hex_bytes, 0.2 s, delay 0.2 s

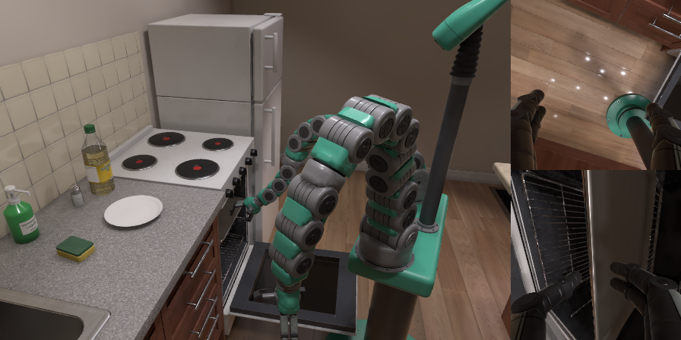R -102 1081 1572, -72 67 17, -65 -74 16, 36, tips 0 -27 145, 12 26 146, -12 26 147. L 69 812 673, -4 100 -1, -8 0 100, 126, tips 0 75 145, 12 -74 147, -12 -74 147. Camera 1670, 0 46 89, 100 1 0

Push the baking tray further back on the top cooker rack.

7F5856835800800800B5C800800800800800800800800800800800800800800800000800800800800800800800800800
